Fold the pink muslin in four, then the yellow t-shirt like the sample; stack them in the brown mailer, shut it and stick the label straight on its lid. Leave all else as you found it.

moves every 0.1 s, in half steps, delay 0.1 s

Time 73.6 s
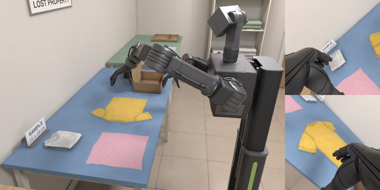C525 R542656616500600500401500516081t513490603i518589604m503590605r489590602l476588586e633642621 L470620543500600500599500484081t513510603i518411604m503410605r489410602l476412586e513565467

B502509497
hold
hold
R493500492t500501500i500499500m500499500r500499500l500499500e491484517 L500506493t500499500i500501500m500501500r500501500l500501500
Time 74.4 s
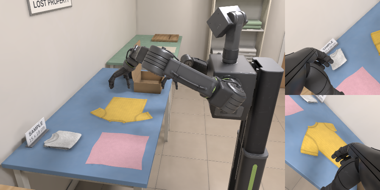C525 R539657613500600500401500517069t513499605i518580606m503580605r490580602l476582589e632640619 L468622539500600500599500483069t513501605i518420605m503420605r490419602l476418589e511566462

Rt500511500i500489500m500488500r500488500l501492502 Lt500489500i500511500m500512500r500512500l501508502
Rt500504500i500499500m500499500r500494500l500492502 Lt500496500i500501500m500502500r500506500l500508502
Rt501517498i500493499m500496499r500495500l500492500 Lt501483498i500507499m500504499r500505500l500508501
Rt500503500i500496500m500496500l500497500 Lt500497500i500504500m500504500l500505500
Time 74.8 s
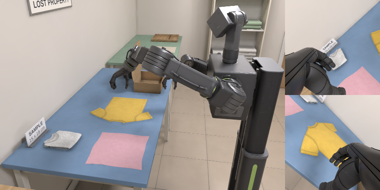C525 R540657613500600500401500517047t513510605i518570606m503571605r490569602l477572592e632640619 L468623539500600500599500483047t513490605i518430606m503430605r490431602l477428592e511566462

Rt500510498i500493499m500495499l500497500 L501498495t500490499i500507500m500505500
Rt499495500i500500501m500498500 L503498493t499505500i500500501
Ri500501500m500499500 L503496493i500499500
hold
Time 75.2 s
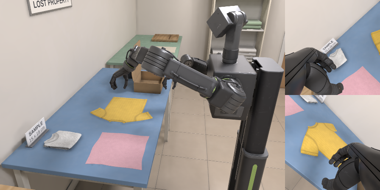C525 R539657613500600500401500517036t513517604i518564606m503566605r490566602l477568592e632640619 L468623539500600500599500483036t513483604i518436606m503435605r490434602l477432592e511566461

Rt500498501
hold
hold
R483504494e485478523 L496512481
R460512491e466462541 L490528464
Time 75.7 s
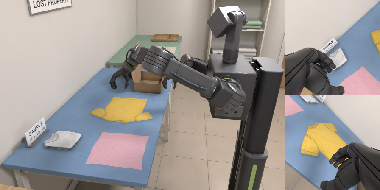C525 R539657613500600500401500517040t512513605i518565605m503566605r490566602l477568592e632640619 L468622538500600500599500483040t512487604i518435605m503435605r490434602l477432592e511566461

R430522481e436456557 L481546441500502500500
R411526471500502500500 L475560426
R406526458 L474564420
R409520449e387426560 L475564422
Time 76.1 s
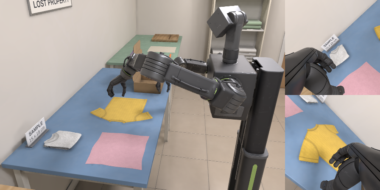C525 R527661609501600499401501517039t512513605i518565605m503566605r490566602l477567592e622633628 L464631528500600500598500482040t512487604i518435605m503435605r490434602l477432592e509569454

R424514447e392460534 L478558432
R436510447 L482550439
R438508439 L482548443
R431508423499500503500e393590461 L482548443e499524463
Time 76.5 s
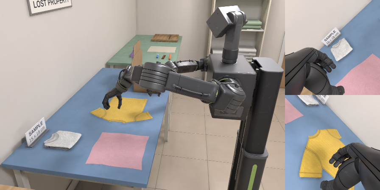C525 R513664600501600500402501518039t512513605i518565605m503566605r490566602l477567592e603626635 L460641517500600500598500482040t512487604i518435605m503435605r490434602l477432592e508574445

R426506402e375544470 L481552441e500526465
R425504389e363488484 L480552442e501526467
R433502384e358448489 L481548444e500528469
R443502380e357428483 L483544452e501526474
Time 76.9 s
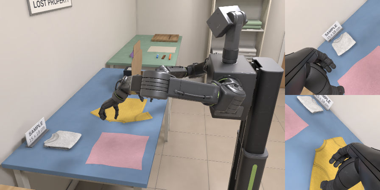C525 R500666584501600500402501518039t512513605i518565605m503566605r490566602l477567592e582635630 L456650507500600500598500482040t512487604i518435605m503435605r490434602l477432592e508579438

R456500387e367424472 L488536461e501522478
R469498405e390432468 L492526470e499518487
R481498430e422448470 L496516481e499512491
R491498461e457470482 L499508491e500506496
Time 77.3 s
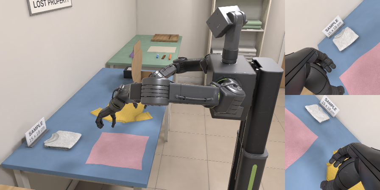C525 R492666565500600500402500518039t512513605i518565605m503566605r490566602l477567592e559623625 L453657500500600500598500482040t512487604i518435605m503435605r490434602l477432592e508583434

hold
R502498496
hold
hold
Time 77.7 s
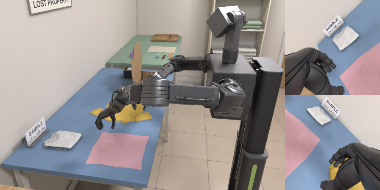C525 R491666562500600500402500518039t512513605i518565605m503566605r490566602l477567592e553620623 L453658500500600500598500482040t512487604i518435605m503435605r490434602l477432592e508583433

hold
hold
R503498498 L503498501
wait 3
R486498492e482488490 L496504498501502502500
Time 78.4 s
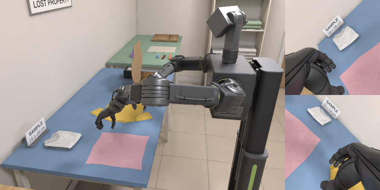C525 R491666561500600500402500518039t512513605i518565605m503566605r490566602l477567592e553620623 L453657500500600500598500482040t512487604i518435605m503435605r490434602l477432592e508583433

R467500484e468480482 L491508493
R441504475e446468464 L482518490
R423510469e438466455 L476526487
R412518466e434470444 L472536484
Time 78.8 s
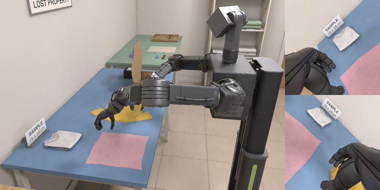C525 R486666559501600499402501518039t512513605i518565605m503566605r490566602l477567592e549617620 L451659499500600500598500481040t512487604i518435605m503435605r490434602l477432592e508584433

R411524467501500502500e437486437 L470540485
R412528469 L470546485
R416534473 L471550487e491552505
R419538478 L471554487e491554508
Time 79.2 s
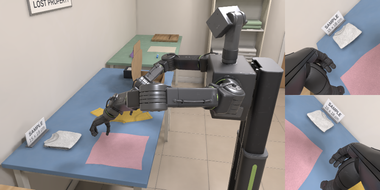C525 R470671553501600500402501518039t512513605i518565605m503566605r490566602l477567592e538613610 L446666497500600500598500481040t512487604i518435605m503435605r490434602l477432592e507589435

R423544480e466534434 L471560487
R428548485e470540434 L471564490
R433554489 L472566491
R438560493 L473570493
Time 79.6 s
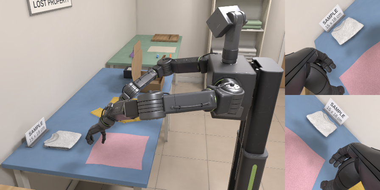C525 R456678550501600500402501518039t512513605i518565605m503566605r490566602l477567592e531618599 L440677495500600500598500481040t512487604i518435605m503435605r490434602l477432592e505598437

R446566495 L475572494
R458560499 L481564495
R472550500 L486550497
R485528502 L493530500
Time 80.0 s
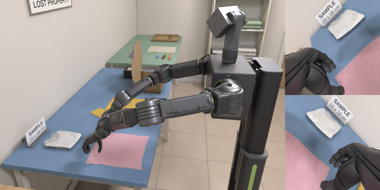C525 R445689549501600500402501518039t512513605i518565605m503566605r490566602l477567592e528624588 L435689493500600500598500481040t512487604i518435605m503435605r490434602l477432592e504607441

R496514500
hold
R503500501501500502500
hold
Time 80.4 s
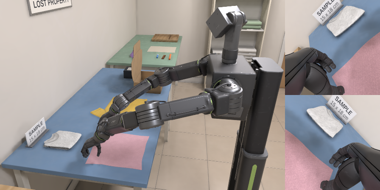C525 R443693549500600500402500518039t512513605i518565605m503566605r490566602l477567592e527627584 L434693493500600500598500481040t512487604i518435605m503435605r490434602l477432592e504610443

hold
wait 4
L504498502
hold
hold
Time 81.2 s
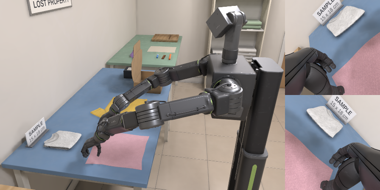C525 R443693549500600500402500518039t512513605i518565605m503566605r490566602l477567592e527627584 L434693493500600500598500481040t512487604i518435605m503435605r490434602l477432592e504611443

L504498500
hold
R503500501 L503500498
R503504501 L502504499
R503510501 L503508501
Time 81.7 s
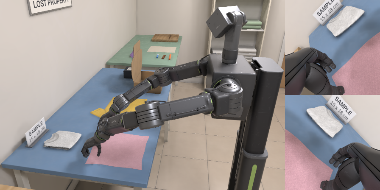C525 R443693549500600500402500518039t512513605i518565605m503566605r490566602l477567592e527627584 L434693493500600500598500481040t512487604i518435605m503435605r490434602l477432592e504611443

R503512501 L503512501
R503512501 L503512501
R502512499 L503512501
R502512499 L502512499
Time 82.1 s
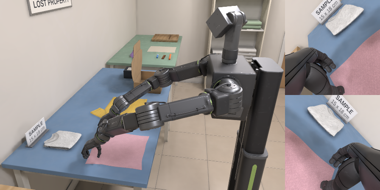C525 R443696549500600500402500518039t512513605i518565605m503566605r490566602l477567592e528628583 L434696494500600500598500481040t512487604i518435605m503435605r490434602l477432592e504612444

R502512499 L502512499e498508515
R503512501 L502512499
R503512501 L503512501
R503512501 L503512501
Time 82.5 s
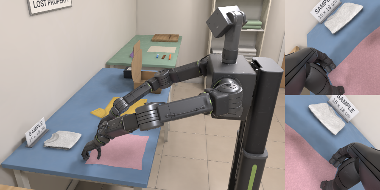C525 R443698549500600500402500518039t512513605i518565605m503566605r490566602l477567592e528629582 L434698493500600500598500481040t512487604i518435605m503435605r490434602l477432592e504613445

R502512499 L503512501
R502512499 L503512501
R502512499 L503512501
R501510502 L503510501500500500500
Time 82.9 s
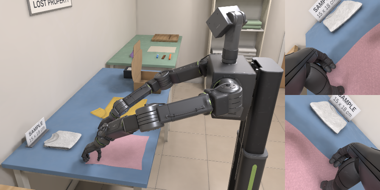C525 R442701548500600500402500518039t512513605i518565605m503566605r490566602l477567592e528630580 L434701493500600500598500481040t512487604i518435605m503435605r490434602l477432592e504615446

hold
R503498501 L504498500
L502498499
L502498499
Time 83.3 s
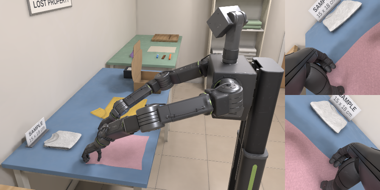C525 R442701548500600500402500518039t512513605i518565605m503565605r490566602l477567592e528631579 L434701494500600500598501481040t512487604i518434605m503435605r490434602l477432592e504616447

Rt501500499
Ri500501500
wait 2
R503500501 L504502500
R503502501
Rt500500501
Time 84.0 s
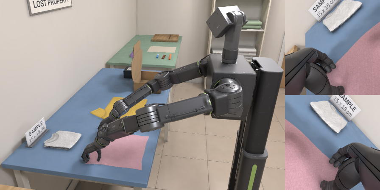C525 R442701549500600500402500518040t513513604i518565605m503565605r490566602l477567592e528631580 L433701493500600500598500481040t512487604i518435605m503435605r490434602l477432592e504616447

R503504501 L502504499
hold
Rm500500501
R503504501i500500501
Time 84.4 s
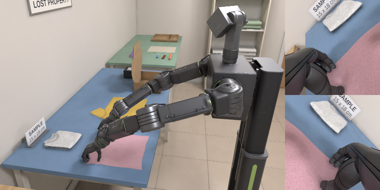C525 R442701549500600500402500518039t513513605i518565605m503566605r490566602l477567592e528631579 L433701493499600500598501481040t512487604i518435605m503435605r490434602l477432592e504616447

Rt499500500 Lt501500501
Lm500499501
Lt501499501
hold
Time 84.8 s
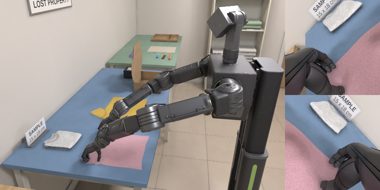C525 R442701548499600500402499518039t512513605i518565606m503565606r490566602l477567592e528631579 L433701493500600500598500481040t512487605i518435605m503435605r490434602l477432592e504616447

R503504501499502498500t500505500i500493500m500494500r500495500l500496500 L504504500t500495500i500505500m500505500r500505500l500505500
R505504501 L506504499t500494500
R507504500t500505500i500493500m500494500r500495500l500496500 L506504499i500505500m500505500r500505500l500505500
R509506499t500505500i500492500m500494500r500494500l500496500 L508504498t500494500i500505500m500505500r500505500l500505500
R511504498t500505500i500492500m500494500l500496500 Lt500494500i500505500m500505500r500505500l500505500
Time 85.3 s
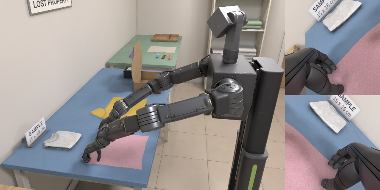C525 R442701549499600500402499519029t513518605i518560606m503560606r490561602l477564592e528631580 L434701493500600500598500481032t512484605i518439605m504440605r490438602l477437592e504616447

Rt500505500i500492499m500494500r500494500l500496500 L508504498t500494500i500506500m500505500r500505500l500505500
R509506499t500505500i500492499m500494500r500494500l500495500 L506504499t500493499i500506500m500505500r500505500l500505500
R509506499t500505500i500493500m500494500r500494500l500495500 L506504499t500493499i500506500m500505500r500505500l500505500
R509504499t500505500i500495500m500495500r500494500l500494500 L507504500i500506500m500505500r500505500l500505500
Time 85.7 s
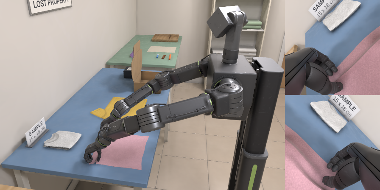C525 R444701548500600500402500519015t513523605i518550605m504552605r490554602l477558592e528631580 L435701493500600500598500481020t512479605i518446606m504446605r490445602l477443592e504615446

R509504499t500506500i500494500m500495500r500494500l500494500 L509504499t500495500i500506500m500505500r500505500l500505500
R509504499t500506500i500494499m500494500r500494500l500494500 L511504498t500496500i500506500m500505500r500506500l500505500
R509506499t500506500i500493499m500494500r500494500l500494500 Lt500496500i500506500m500505500r500506500l500505500
R509504499t500506499i500494498m500494499r500494500l500494500 L508506498t500495500i500506499m500505500r500506500l500505500
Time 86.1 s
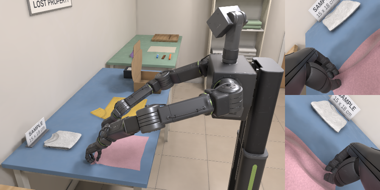C525 R445701548500600500402500519002t513530605i518544606m504545606r489547603l476551592e529631582 L436701493499600500598501481007t512472605i518453606m504452605r490451602l477450592e504615445

R510504501t500507500m500494500r500494499l501494500 L509506499t500495500i500507498m500506500r500506500l500505500
Rt501508497i499495498m500498499r500495499l501493500 L509504499t500494500m500506500r500506500l500505500
R507506500t503523490i498487494m501494496 Lt500494499i499504499m500502499r500505499l500506500
Rt505536481i497480490m501489494 Lt502479491i498512495m500506496
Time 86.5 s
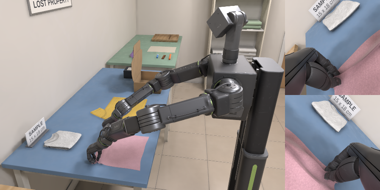C525 R446701548500600500402500519000t512531606i518541605m503541606r489539602l477543592e529631583 L437701493499600500598501481001t513470605i518456606m503456606r489459603l476456592e504615444

Rt506540477i497479488m501488494 Lt504467483i497520491m501510494
Lt504464478i498523488m501512494
hold
hold
